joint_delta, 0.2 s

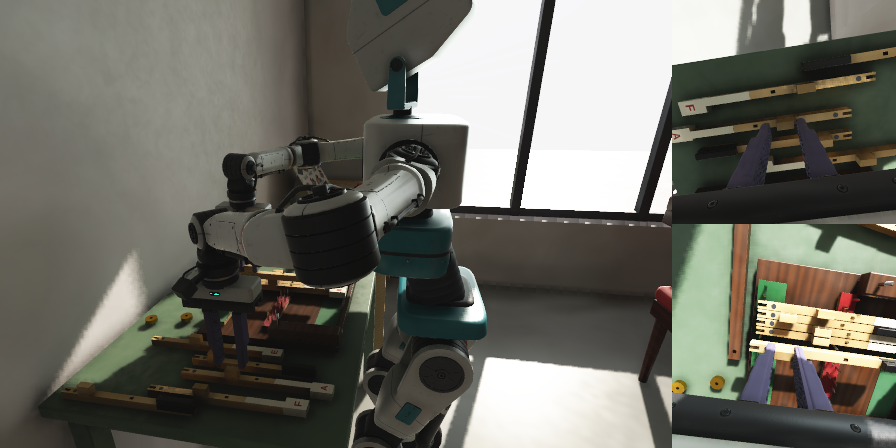R joints 83 -2 -85 76 -98 93 -14, 440 79 102, 0 0 -100, -100 -2 0, 25. L joints 105 80 -119 121 -95 76 -48, 353 367 59, 0 0 -100, 100 2 0, 36. Torso joints 357. Base. Camera 48 871 525, 19 -92 -34, -98 -20 -1

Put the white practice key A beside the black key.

R495502496498497495497490 L494495497498496493503500 B500500500
